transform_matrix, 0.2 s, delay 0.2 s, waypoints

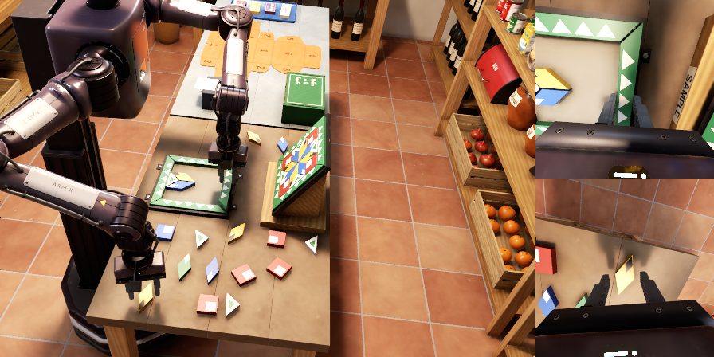R 195 -486 43, 0 0 -100, -98 -22 0, 50. L 372 -74 50, 1 0 -100, 100 -9 1, 26. Base. Camera 421 -1185 1073, 5 74 -67, 100 0 7
right matrix: 0.219 -0.976 0.003 0.195 -0.976 -0.219 0.004 -0.486 -0.003 -0.004 -1.000 0.043; gripper: 0.050
left matrix: 0.087 0.996 0.006 0.372 0.996 -0.088 0.004 -0.074 0.004 0.006 -1.000 0.050; gripper: 0.026
base: 0.000 0.000 0.000

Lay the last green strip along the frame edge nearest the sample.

right matrix: 0.221 -0.975 0.003 0.195 -0.975 -0.221 0.004 -0.485 -0.003 -0.003 -1.000 0.038
left matrix: 0.088 0.996 0.006 0.372 0.996 -0.088 0.004 -0.074 0.005 0.006 -1.000 0.046; gripper: 0.019
base: -0.001 0.000 0.000
